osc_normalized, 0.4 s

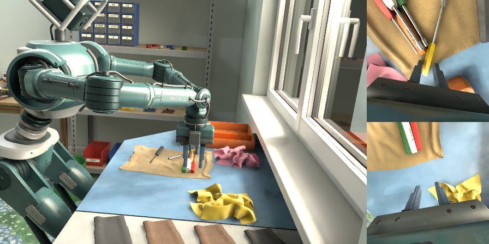R 519 -202 817, 0 1 -100, 100 0 0, 36. L 516 81 756, 1 0 -100, -71 71 0, 27. Base. Camera 541 -1229 1242, -6 96 -28, 100 7 6

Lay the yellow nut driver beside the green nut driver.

[0.000, 0.000, 0.000, 0.000, 0.000, 0.000, 0.35, 0.000, 0.000, 0.000, 0.000, 0.000, 0.000, 1.00, 0.000, 0.000, 0.000]
